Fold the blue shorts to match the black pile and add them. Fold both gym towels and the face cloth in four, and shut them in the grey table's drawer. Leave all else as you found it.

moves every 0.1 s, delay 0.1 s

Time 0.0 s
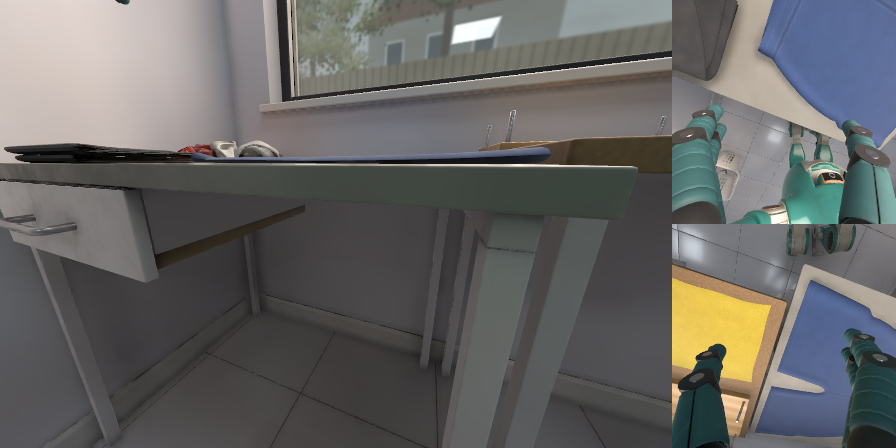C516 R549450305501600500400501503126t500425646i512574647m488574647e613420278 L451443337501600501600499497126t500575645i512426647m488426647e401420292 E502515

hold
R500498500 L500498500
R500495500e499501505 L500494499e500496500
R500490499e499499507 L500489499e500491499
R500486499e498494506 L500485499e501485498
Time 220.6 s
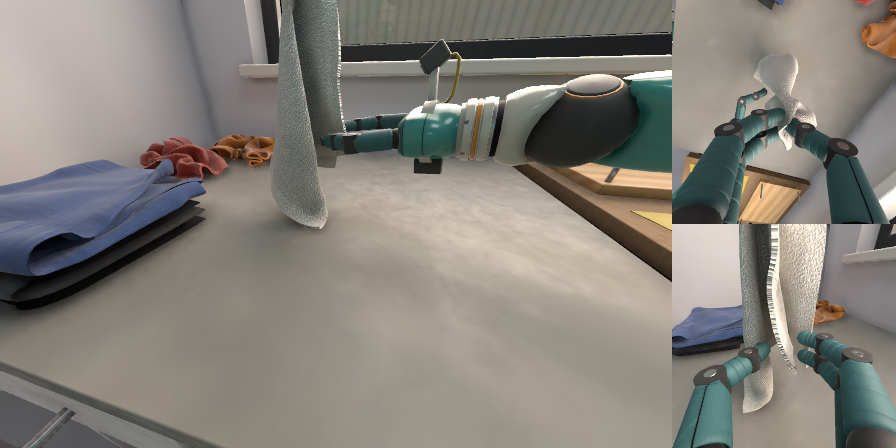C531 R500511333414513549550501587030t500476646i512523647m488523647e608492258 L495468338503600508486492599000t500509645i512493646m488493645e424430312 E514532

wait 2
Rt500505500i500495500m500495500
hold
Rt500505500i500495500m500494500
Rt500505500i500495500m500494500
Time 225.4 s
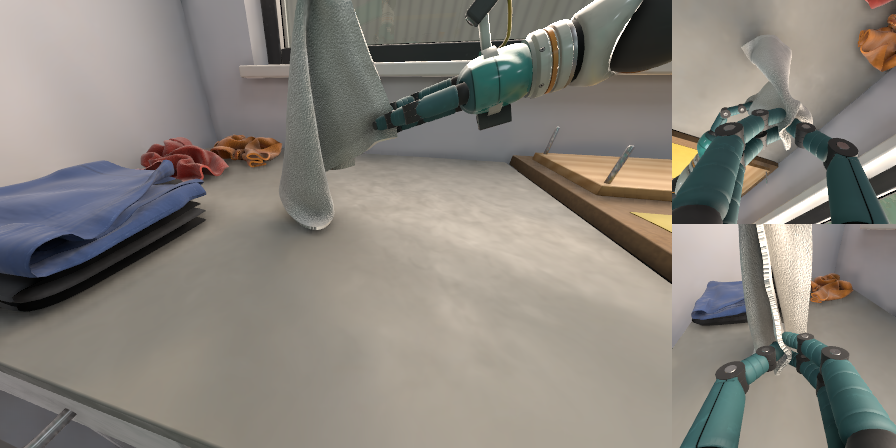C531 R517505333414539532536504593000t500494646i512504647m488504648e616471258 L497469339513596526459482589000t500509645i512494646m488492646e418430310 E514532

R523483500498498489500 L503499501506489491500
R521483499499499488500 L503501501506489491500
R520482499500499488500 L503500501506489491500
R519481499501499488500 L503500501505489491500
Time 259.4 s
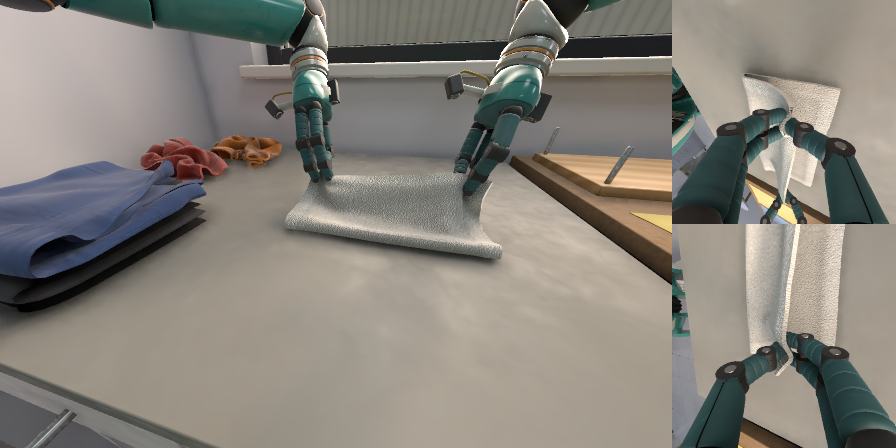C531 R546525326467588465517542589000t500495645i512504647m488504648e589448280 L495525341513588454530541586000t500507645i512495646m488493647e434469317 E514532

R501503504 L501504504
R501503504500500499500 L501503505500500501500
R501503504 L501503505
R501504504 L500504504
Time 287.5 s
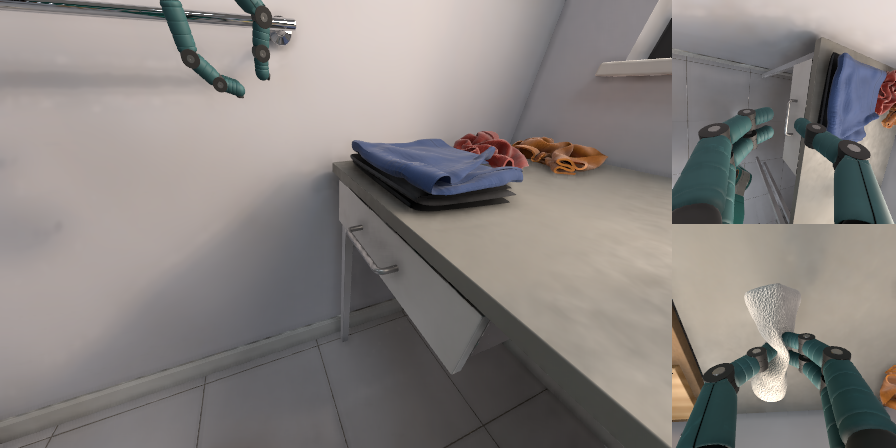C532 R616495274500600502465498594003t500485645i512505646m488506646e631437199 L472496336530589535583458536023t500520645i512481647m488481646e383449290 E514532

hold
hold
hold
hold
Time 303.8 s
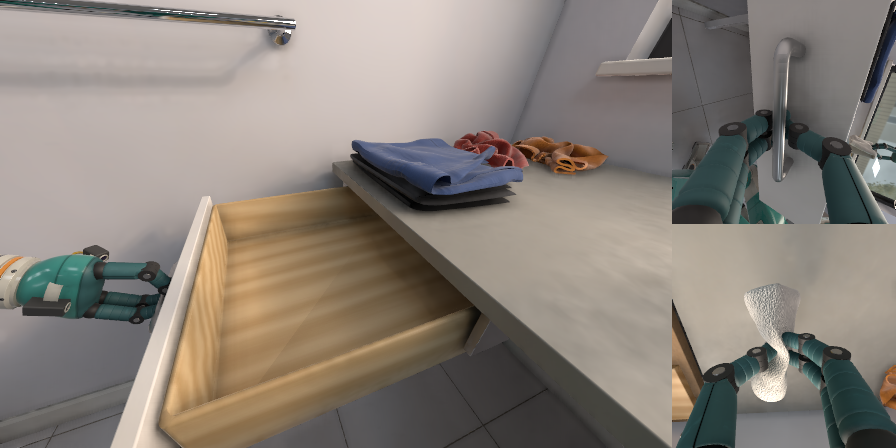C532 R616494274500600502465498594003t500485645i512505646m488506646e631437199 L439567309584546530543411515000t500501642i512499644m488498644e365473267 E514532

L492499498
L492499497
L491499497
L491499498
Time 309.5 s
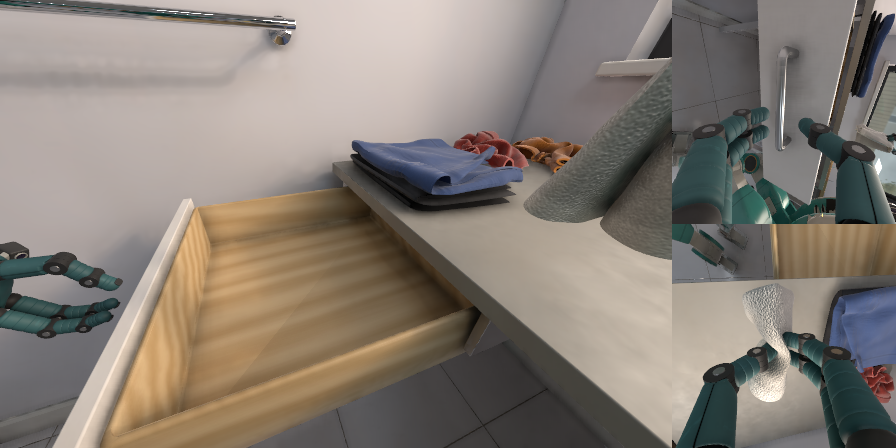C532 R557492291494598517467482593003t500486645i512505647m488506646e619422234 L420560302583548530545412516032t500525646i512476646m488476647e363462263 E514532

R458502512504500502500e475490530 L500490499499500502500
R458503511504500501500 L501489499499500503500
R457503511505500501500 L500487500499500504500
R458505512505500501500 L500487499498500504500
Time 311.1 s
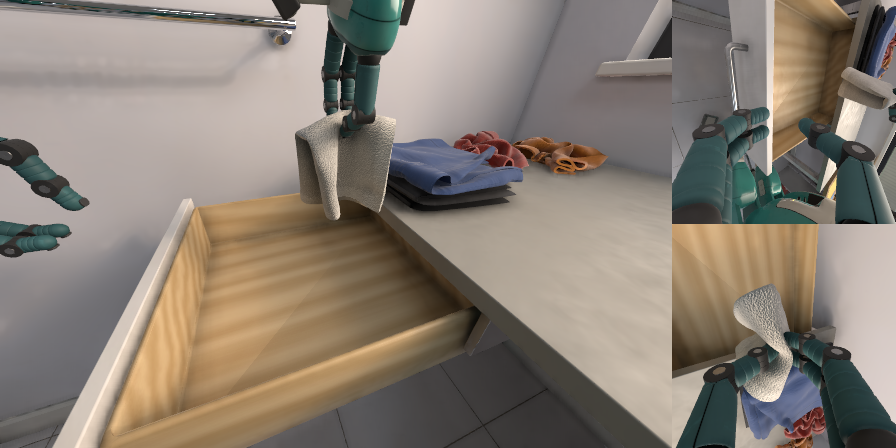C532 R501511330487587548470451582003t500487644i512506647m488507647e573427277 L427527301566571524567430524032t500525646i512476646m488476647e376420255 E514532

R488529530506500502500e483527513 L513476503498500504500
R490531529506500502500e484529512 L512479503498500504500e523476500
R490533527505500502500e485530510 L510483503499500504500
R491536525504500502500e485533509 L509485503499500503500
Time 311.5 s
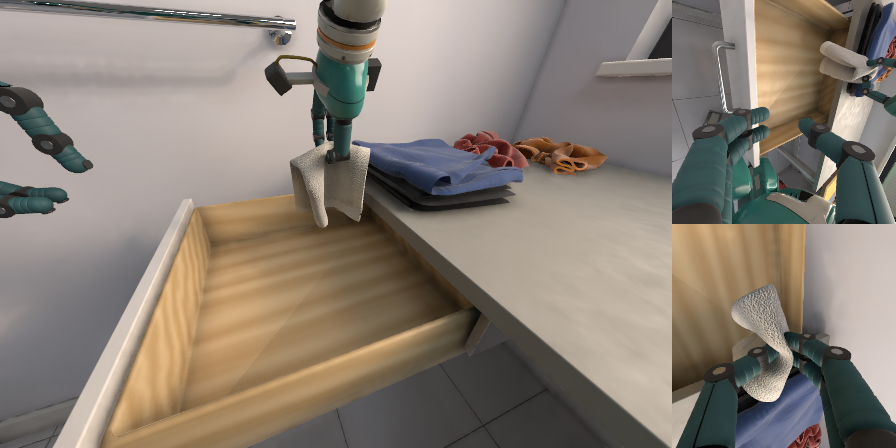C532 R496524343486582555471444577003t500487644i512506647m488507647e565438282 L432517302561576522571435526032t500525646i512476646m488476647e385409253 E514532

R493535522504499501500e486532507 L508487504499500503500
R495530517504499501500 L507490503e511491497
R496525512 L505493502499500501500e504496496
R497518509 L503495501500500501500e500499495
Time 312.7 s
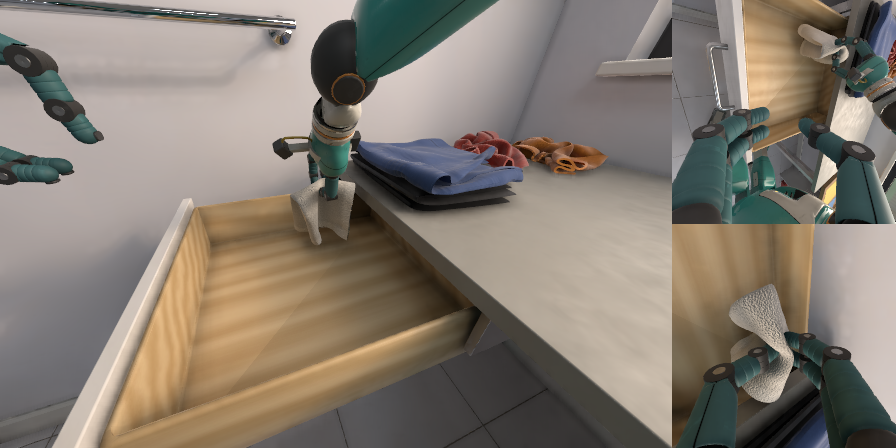C532 R492542354484579559472439574003t500487644i512506647m488507647e556457286 L436511303557579521574439527032t500525646i512476646m488476647e392402251 E514532

hold
hold
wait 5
R500499499500498499500 L498499504502500500500
R499498497500496497500 L497497509504499501500
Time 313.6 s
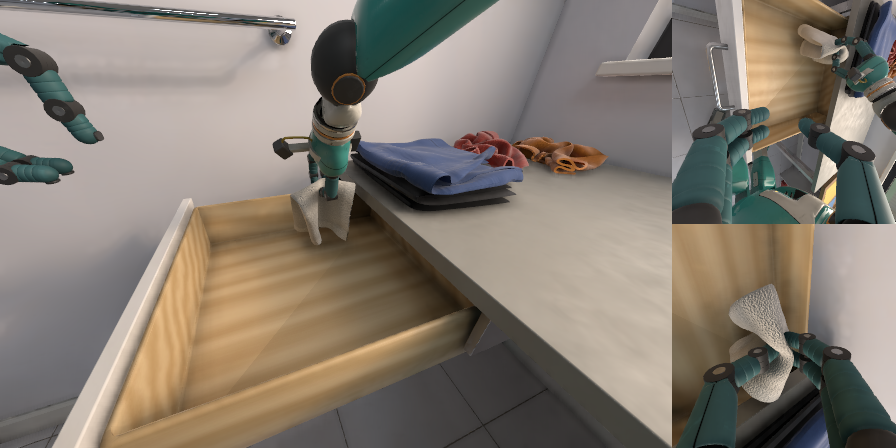C532 R492542354484579559472439574003t500487644i512506647m488507647e556457286 L436511303557579521574439527032t500525646i512476646m488476647e392402251 E514532

R498497495499493495500 L495496513506497502500
R498496494499491493500 L493496517507496502500
R497494493499488491500 L490494521509495503500
R496493491498486490500 L488493525511494504500
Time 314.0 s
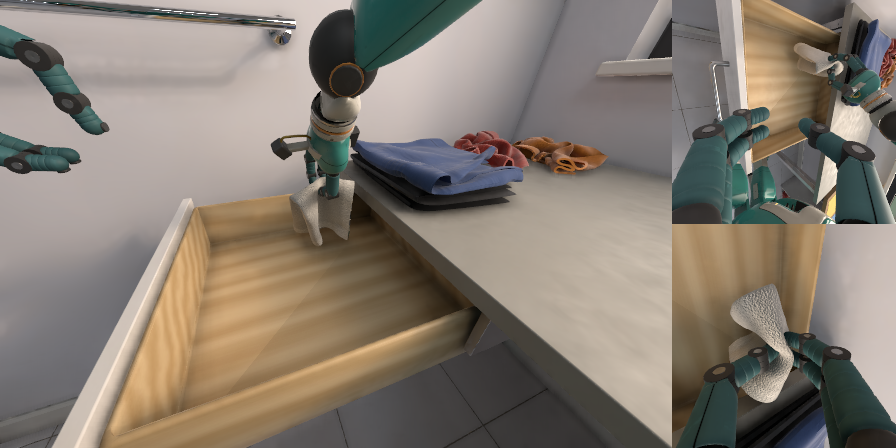C532 R491541352484581557461442571002t500487644i512506647m488507647e556454286 L434510309555578529575438525032t500525646i512476646m488476647e390403249 E514532

R496493491498485490500 L487493526511493505500
R496494491499485490500 L486493525510493505500
R496494491499485489500e492488498 L483492523509493506500
R495494491499485489500e491488498 L480492522509492507500
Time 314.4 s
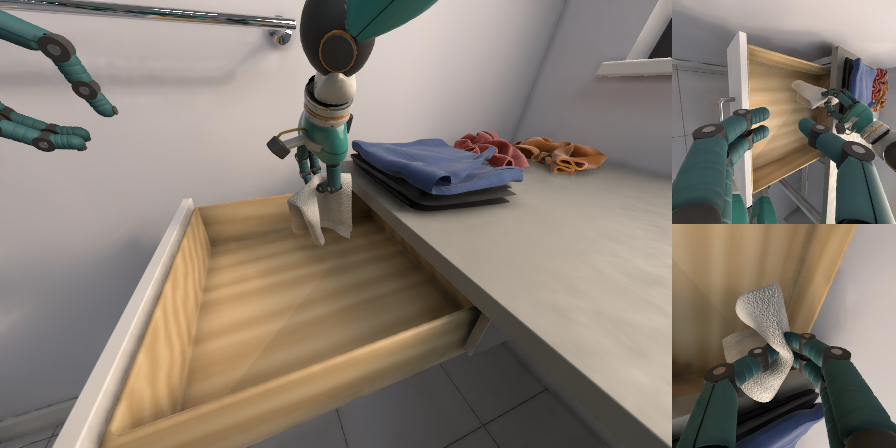C532 R490539348484584552439451562002t500487644i512506647m488506647e554449285 L428507320546576546576440523032t500525646i512476646m488476647e386406246 E514532

R494494492499485490500e493491498 L478492520507492508500
R494496492499485490500e494495499 L477493518505492508500
R494494494499484490500e494493498 L476493517505491509500
R494497494499484490500 L474496513503491510500
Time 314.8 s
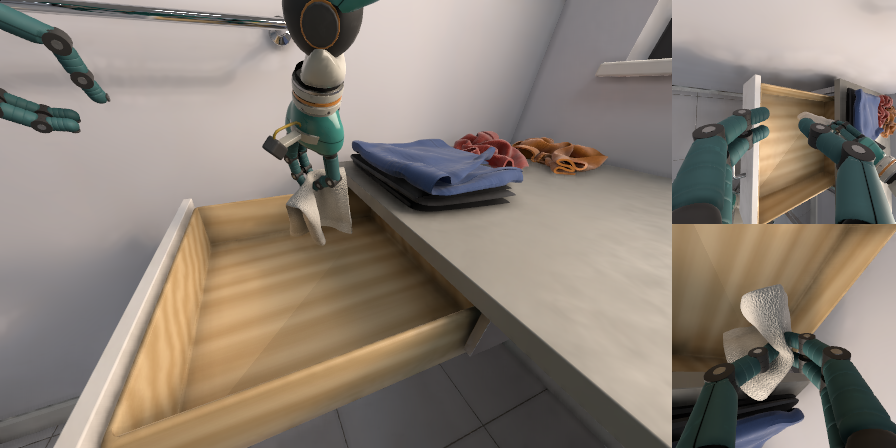C532 R488536345486587547420462546001t500487644i512506647m488506646e551445285 L419504329532575558580446526032t500525646i512476646m488476647e385406245 E514532

R493496495500485491500 L473497508500491510500
R493499495500485491500 L475500504498492509500e514490506
R495499497500488493500 L482500502498494507500e506496502
R496499499500492495500 L488501498497497505500e498501497
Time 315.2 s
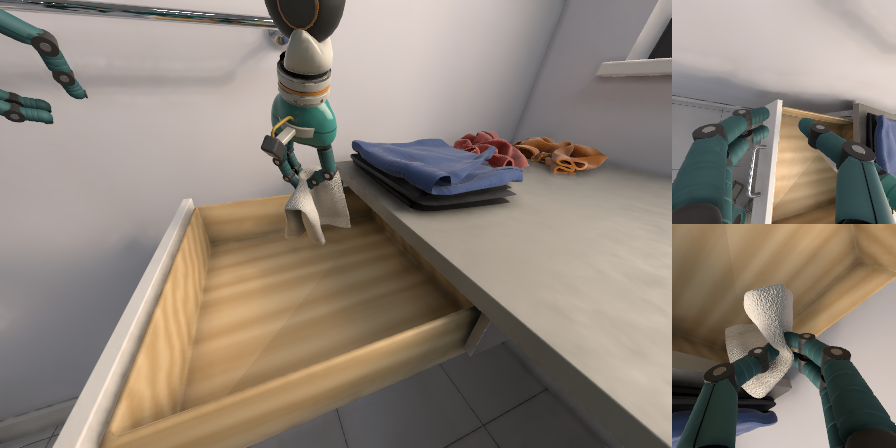C532 R485535342488589543407475527001t500487644i512506647m488505646e548444284 L407503333513577562583457536032t500525646i512476646m488476647e390403246 E514532

R496500499500493497500 L493502494495498503500e496502496
R496500498500493497500 L494502494495499502500e500500499
R497500498500494497500 L494502495495499503500e503498501
R495500499500491495500 L493504493493499504500
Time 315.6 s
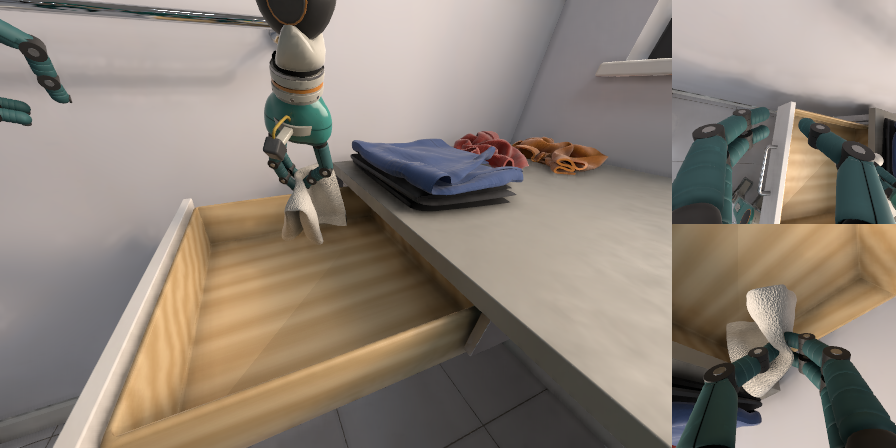C532 R483535341488590542403480516001t500487644i512506647m488505646e546445284 L403503332507581558584464541032t500525646i512476646m488476647e389403245 E514532

R493499498500487493500 L493505489490499503500
R491500497501484493500 L495506485488500502500e480514490
R491500497501483493500 L500506482487502501500e477518490
R491500497501483493500 L504504481487504500500e482515493
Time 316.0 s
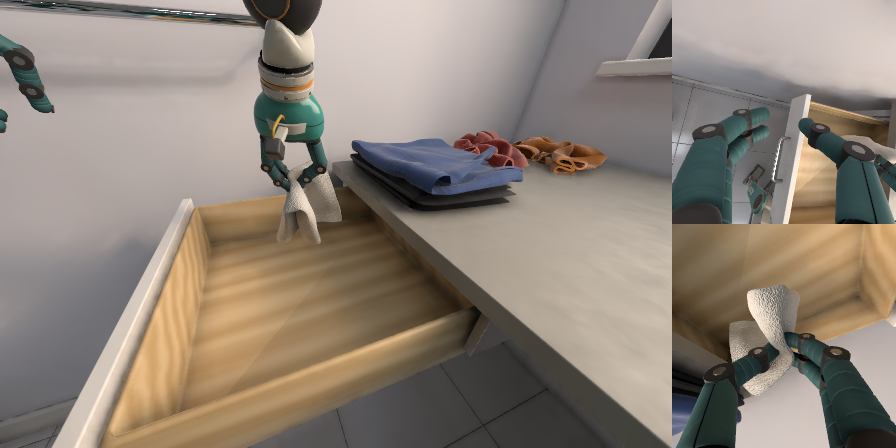C532 R480535340489591540401488499001t500487644i512505647m488505646e544445284 L400505327502588547585474546032t500525646i512476646m488476647e386406244 E514532

R492500497501483493500 L507503482487505499500
R492500497502483493500 L508502482488506497500
R492500497502483493500 L509502482489506496500
R492500497502483493500 L509500482489507496500
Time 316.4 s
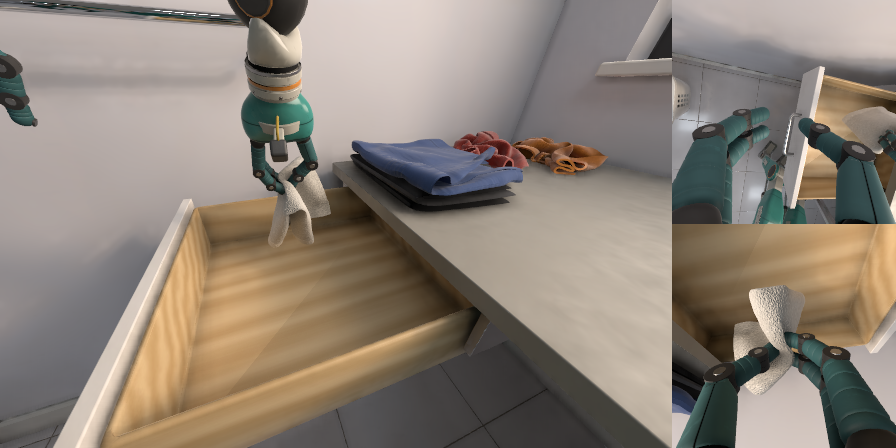C532 R477535339488591539404499474001t500487644i512505647m488505646e542447284 L402507319506595529588481544032t500525646i512476646m488476647e380411241 E514532

R492500497502483494500e494501500 L511499482490508496500
R492500497502483494500e494499499 L511498485491507495500
R492500497502483493500 L510497487492506495500
R492500497502483493500 L508497491495505496500
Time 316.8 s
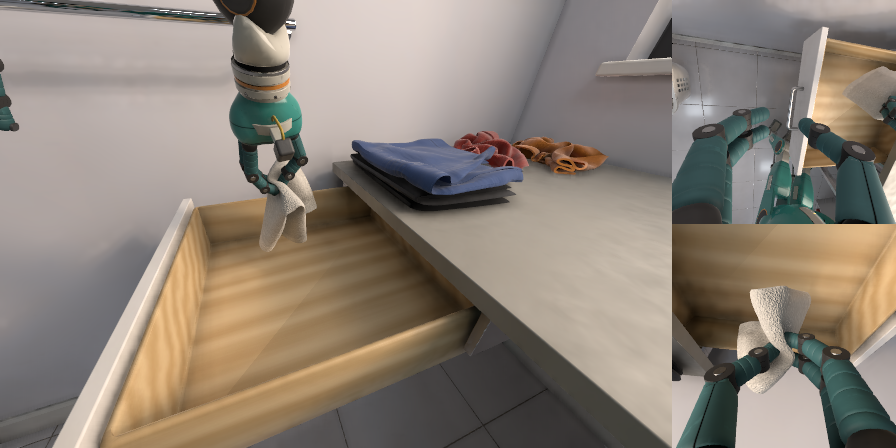C532 R473535338487591539414508450000t500488644i512505647m488505646e540447284 L407507311515598514591481537032t500525646i512476646m488476647e377413240 E514532

R491500497502483493500 L506498494497504498500
R491500497503483493500 L504499496498503499500
R492500497503484493500 L502500498499501499500
R492501498503484493500
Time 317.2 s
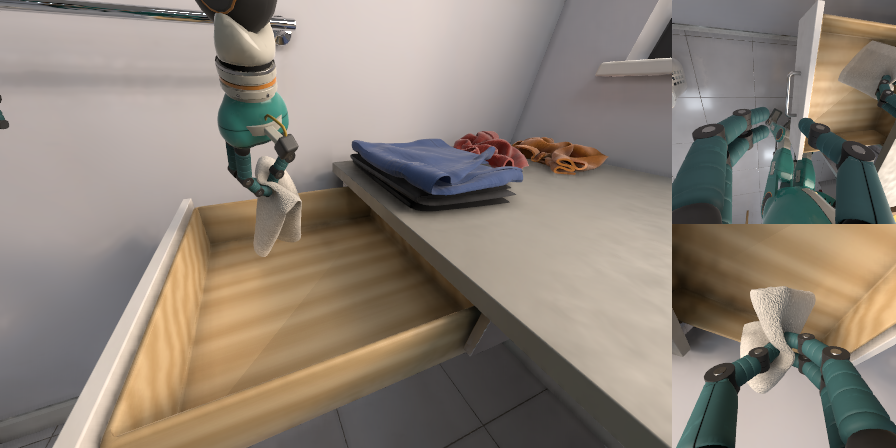C532 R469535337486591538430518431000t500488644i512505647m488505646e537448283 L410506308519598508592479532032t500525646i512476646m488476647e376415240 E514532

R491501499503483493500
R492502499504483493500e490502499
R492503500504484493500e489501498
R491504501504484492500
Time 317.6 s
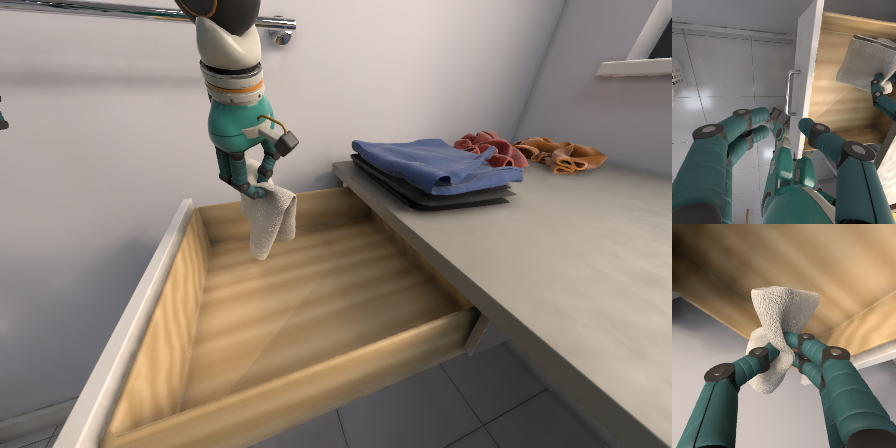C532 R466536336486591539451528418000t500488644i512505647m488505646e534449283 L410506308520598507592479532032t500525646i512476646m488476647e376415240 E514532

R491504502504484492500
R492504502504484493500
R493505502503483493500
R492506503503483493500
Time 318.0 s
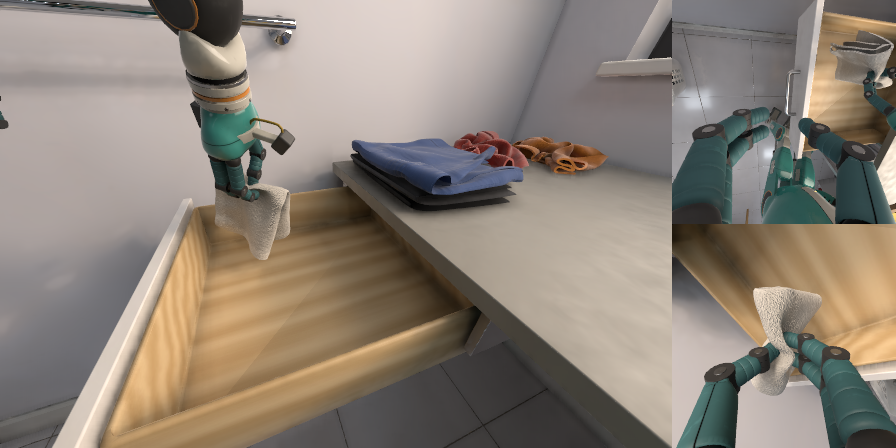C532 R462537337487590541475537411000t500488644i512505647m488505646e530451282 L410506308520598507592479532032t500525646i512476646m488476647e376415240 E514532

R492506503504484493500
R492506503505484493500
R492506504505483493500
R493506504504485494500e491505497
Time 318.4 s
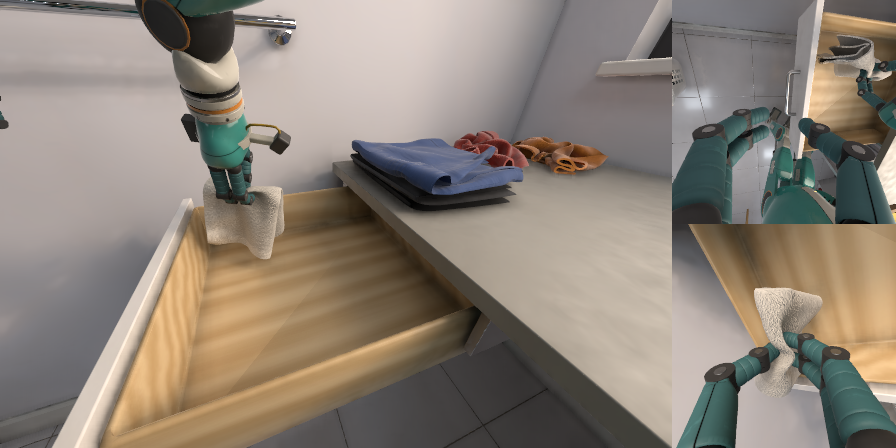C532 R459540338486589542501543410000t500488644i512505647m488505646e527455281 L410506308520598507592479532032t500525646i512476646m488476647e376415240 E514532

R494505503503487495500e492505498
R496503503503490495500
R497503502503493496500
R498501501502496498500
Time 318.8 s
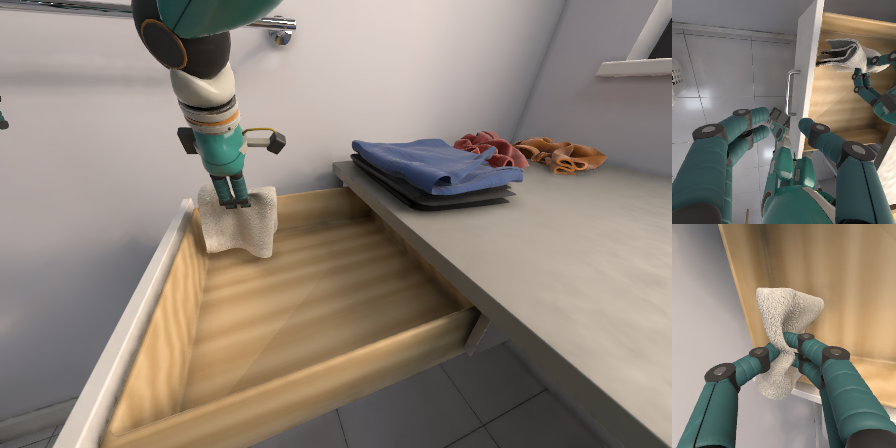C532 R456542339484589544522546414000t500488644i512505647m488505646e524458280 L410506308520598507592479532032t500525646i512476646m488476647e376415240 E514532

hold
hold
hold
hold
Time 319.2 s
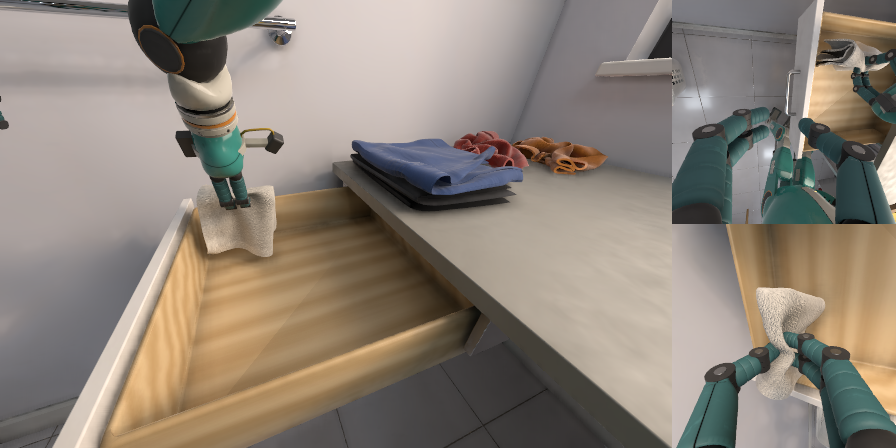C532 R456542340484588545526547416000t500488644i512505647m488505646e524458280 L410506308520598507592479532032t500525646i512476646m488476647e376415240 E514532

hold
R500500500500499500500
hold
hold
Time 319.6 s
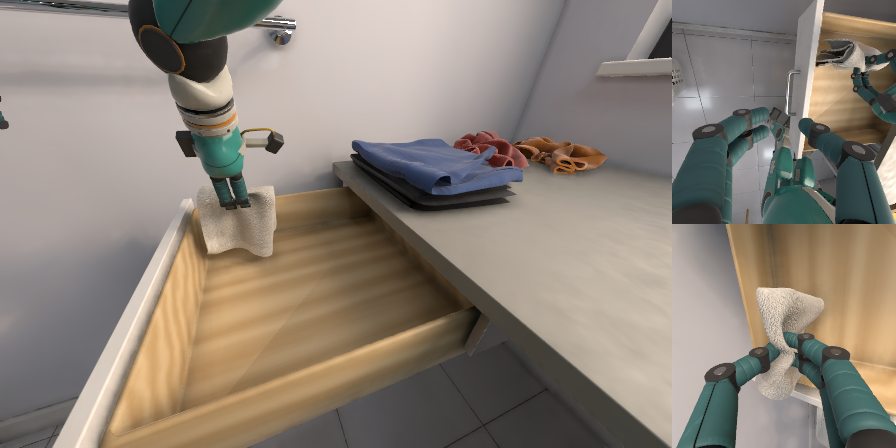C532 R456542340484588545526547416000t500488644i512505647m488505646e524458280 L410506308520598507592479532032t500525646i512476646m488476647e376415240 E514532

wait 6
R499501502
R499501505502499500500
R498502508503498500500
R498502510504498500500
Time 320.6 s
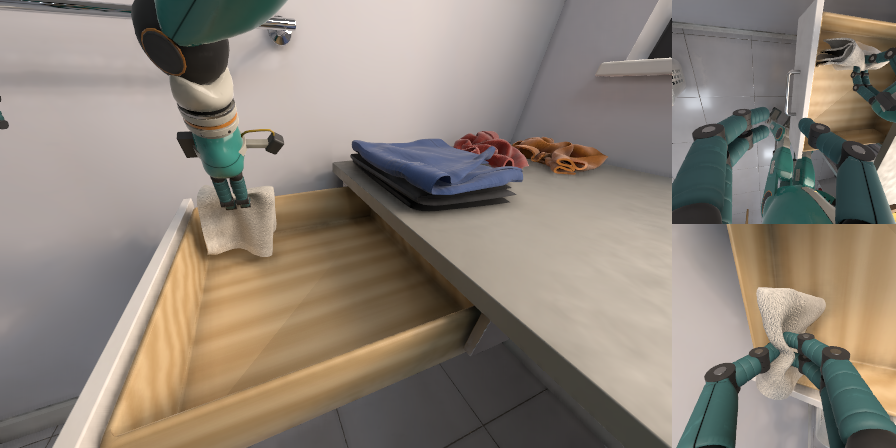C532 R455543341484588545526548416000t500488644i512505647m488505646e524459280 L410506308520598507592479532032t500525646i512476646m488476647e376415240 E514532

R497505511506498501500
R497507510508498502500
R500509501507498502500
R503509491505499501500
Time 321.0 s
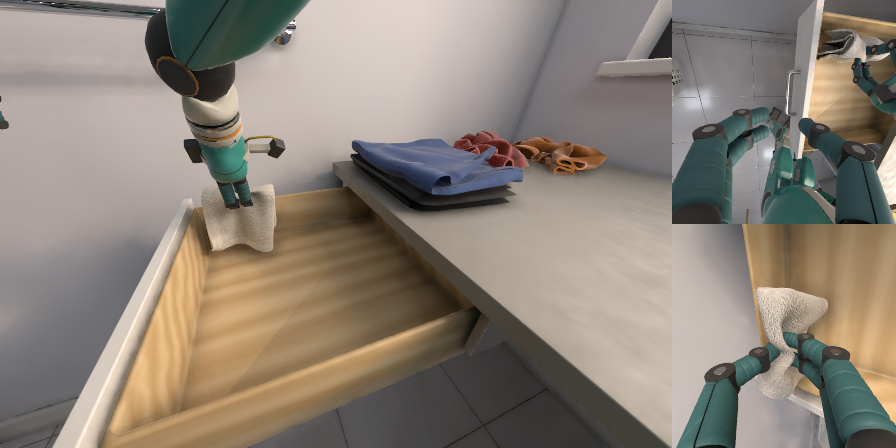C532 R454545345481584552528555421000t500488644i512505647m488505646e522462280 L410506308520598507592479532032t500525646i512476646m488476647e376415240 E514532

R506507485504500501500
R506507484503500501500e502488501
R505507485502500501500e501490500
R505508485502500501500
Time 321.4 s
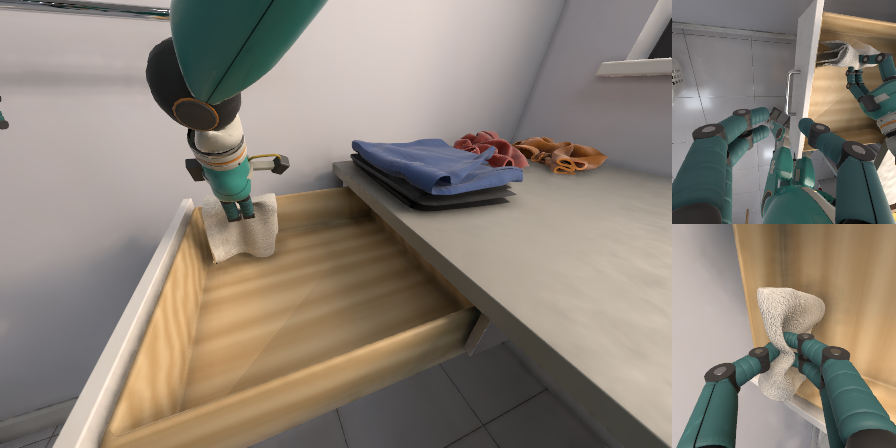C532 R456548340479580557527560425000t500488644i512504646m488505646e524458280 L410506308520598507592479532032t500525646i512476646m488476647e376415240 E514532

R505509485503500501500
R505510486503500500500
R505510486503500500500
R505510486504500501500
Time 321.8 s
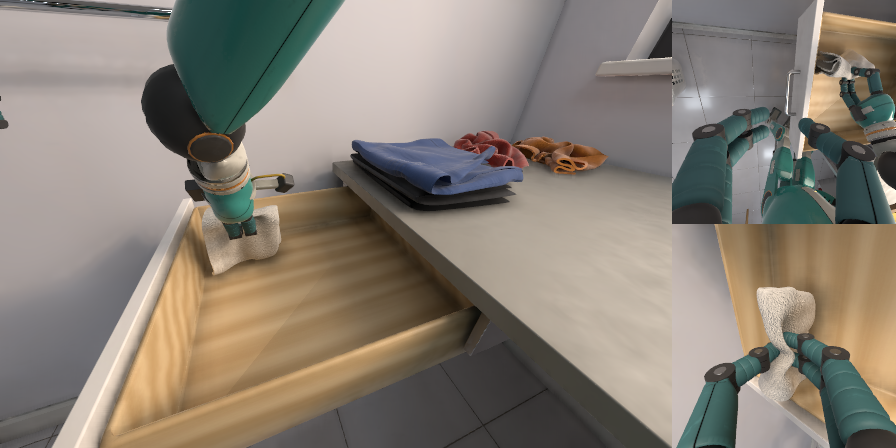C532 R458552334478577560526563427000t500488644i512504646m488505646e525457280 L410506308520598507592479532032t500525646i512476646m488476647e376415240 E514532

R505511486504500501500
R505511487503500501500
R505512487503499501500
R505512488503499501500
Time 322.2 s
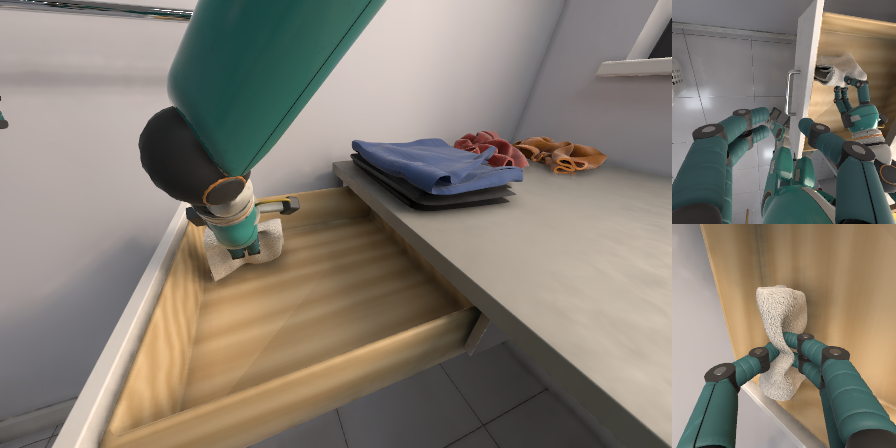C532 R460556328477574563525567430000t500488644i512504646m488505646e526460281 L410506308520598507592479532032t500525646i512476646m488476647e376415240 E514532

R504513488504500501500
R504513488
R504513488503500501500
R504513489503500501500
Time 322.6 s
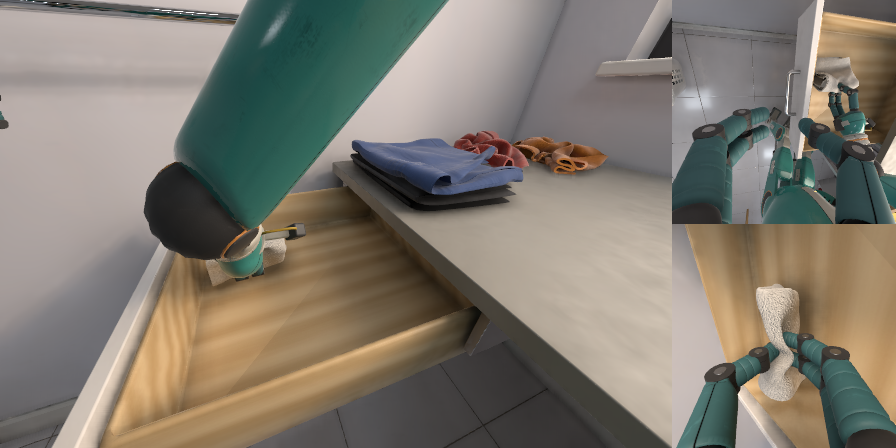C532 R462561323476571566524571433000t500488644i512504646m488505646e527465282 L410506308520598507592479532032t500525646i512476646m488476647e376415240 E514532

R503513491503500501500
R503511493
R503508494502500500500
R502505496
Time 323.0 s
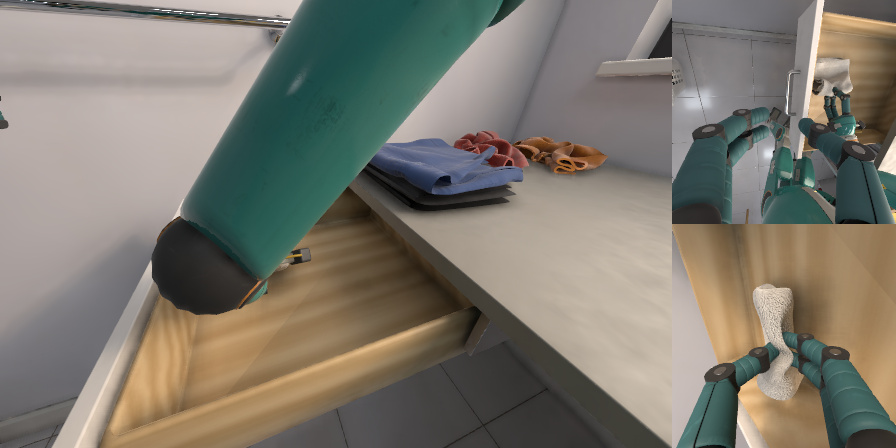C532 R464567319475568569523573436000t500488644i512504646m488505646e528470281 L410506308520598507592479532032t500525646i512476646m488476647e376415240 E514532

R500503498
hold
R500500500
hold
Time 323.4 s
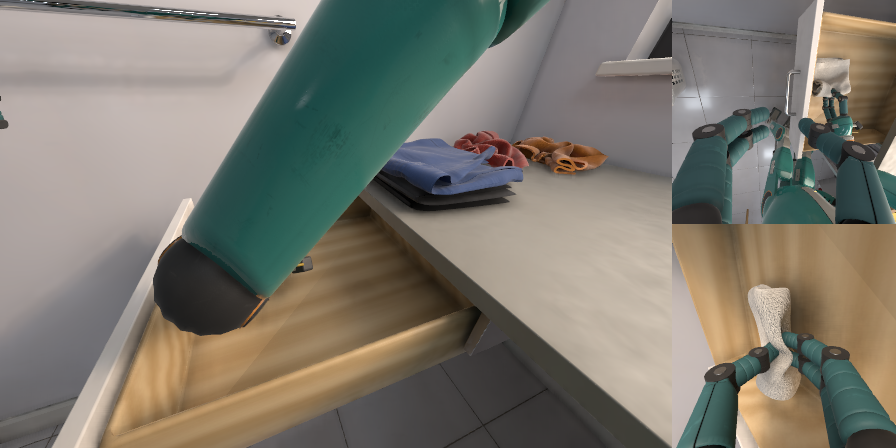C532 R464568318475567570523574437000t500488644i512504646m488505646e528472281 L410506308520598507592479532032t500525646i512476646m488476647e376415240 E514532

Rt500528483m500477487
Rt500519490i500487492m500487493
Rt500501498i500506498m500505499
Rt500488501i500519500m500518500
Rt500485502i500521501m500520501
Rt500484502i500520501m500519500
Rt500493501i500509501m500509501
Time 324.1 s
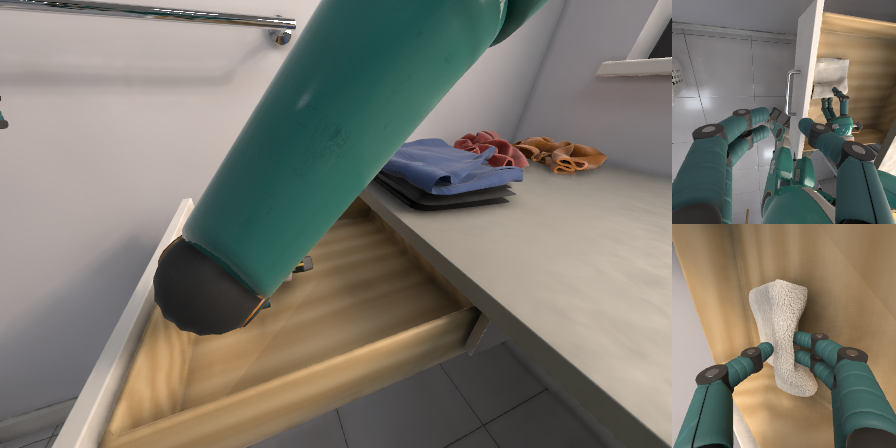C532 R464568318475567570523574437027t500477645i512521646m488521646e528472281 L410506308520598507592479532032t500525646i512476646m488476647e376415240 E514532

Rt500499500i500502500m500502500
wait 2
R500499500
Rm500499500
R500499500
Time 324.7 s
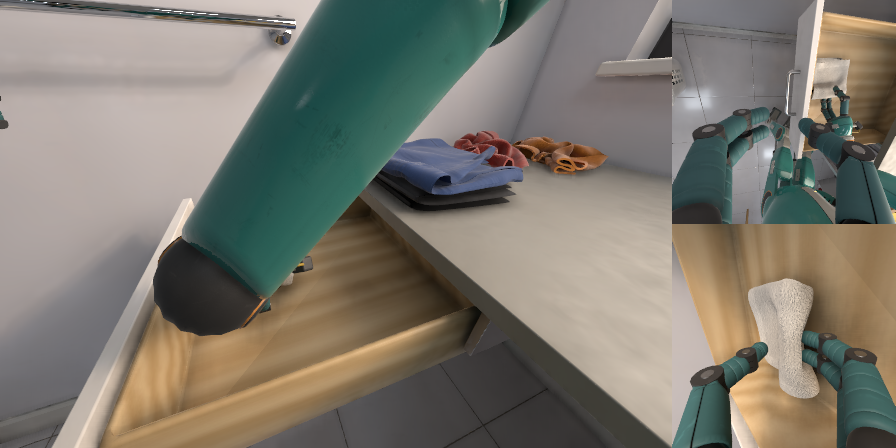C532 R464568318475567570523574437035t500473645i512526647m488526647e528471281 L410506308520598507592479532032t500525646i512476646m488476647e376415240 E514532

R500499500
hold
R500499500
hold
hold
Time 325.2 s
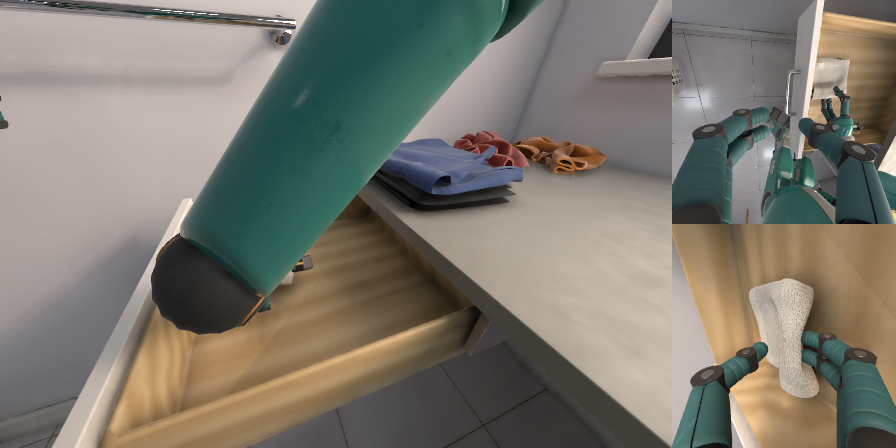C532 R464567318475567570523574437035t500474645i512526647m488525647e528471281 L410506308520598507592479532032t500525646i512476646m488476647e376415240 E514532

hold
R502497494
R505493487
R507488480
R509482476499501501500e504481503
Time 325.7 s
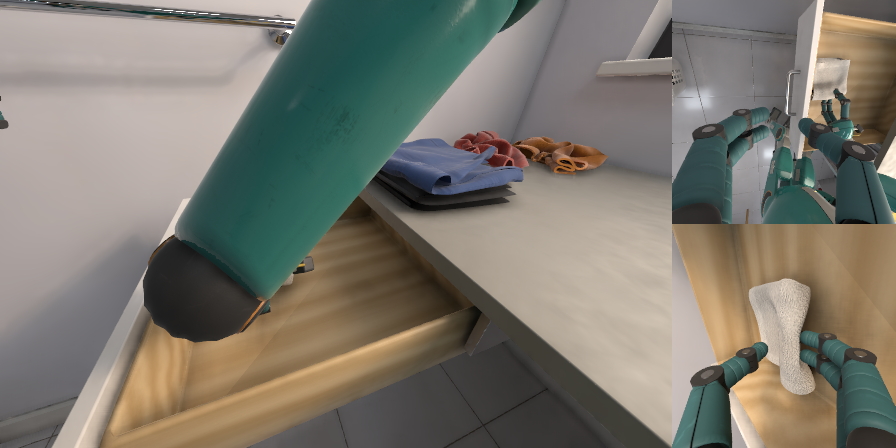C532 R465566315475567570523574437035t500474645i512526647m488525647e528470281 L410506308520598507592479532032t500525646i512476646m488476647e376415240 E514532

R511472477496504503500
R512463481493507505500
R513461486490510507500
R513464491488511508500
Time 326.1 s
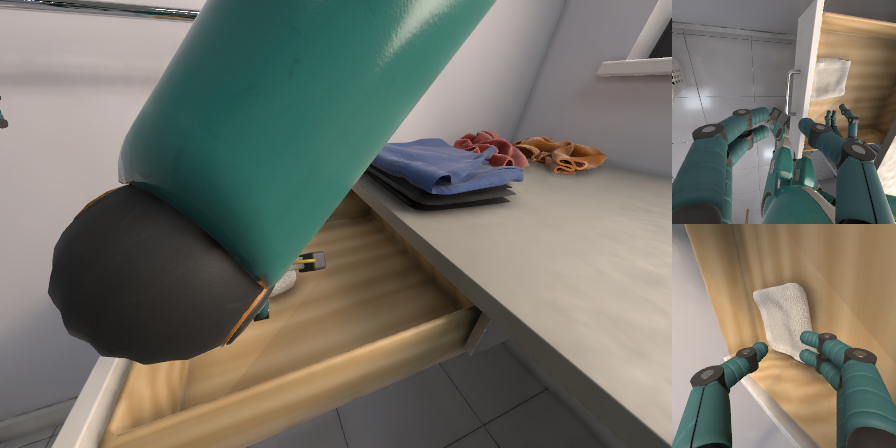C532 R470554306476570567516571432035t500474645i512526647m488525647e533459283 L410506308520598507592479532032t500525646i512476646m488476647e376414240 E514532

R513467494488512508500
R513469494489513507500
R514471494490514506500
R516473494490515506500
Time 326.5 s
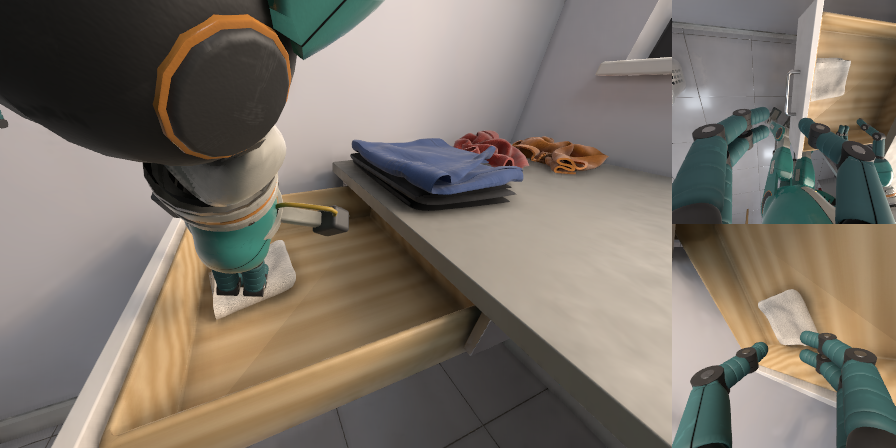C532 R475540302478578559495559420035t500474645i512526647m488525647e545448285 L410506308520598507592479532032t500525646i512476646m488476647e376414240 E514532

R517475495490515506500e520480496
R517476496491515506500e522481496
R516477497492515506500
R517480497492515505500
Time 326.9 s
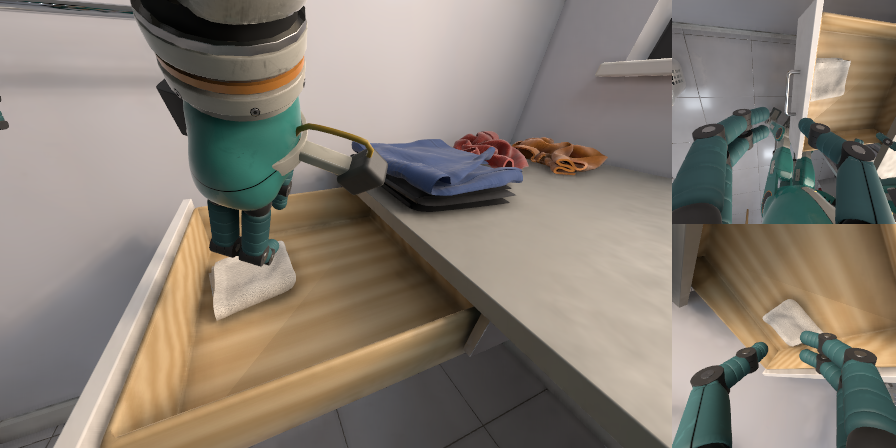C532 R483529300484584552472546416035t500474645i512526647m488525647e554439283 L410506308520598508592479532032t500525646i512476646m488476647e376415240 E514532

R518480498492516505500
R518482498492516506500
R518482499493516506500
R518483500493516505500
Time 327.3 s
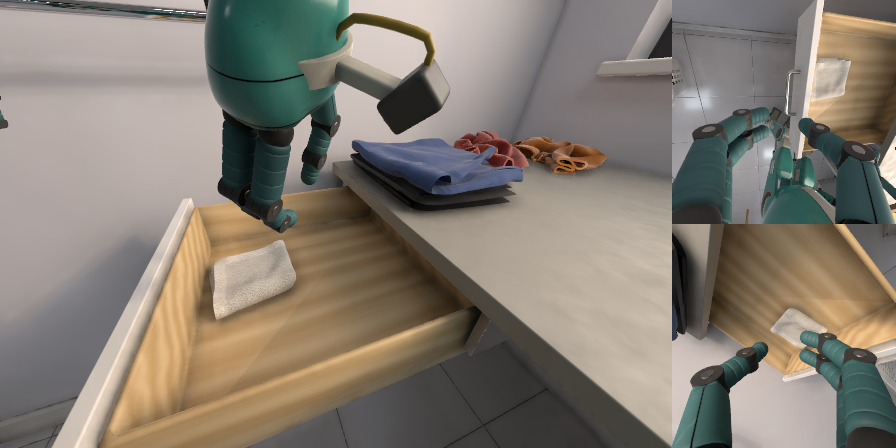C532 R490520298488589545449533421035t500474645i512526647m488525647e564435281 L410506308520598507592479532032t500525646i512476646m488476647e376415240 E514532

R519484500493516505500
R519484500494516505500
R520485500494517505500
R521485500494517505500
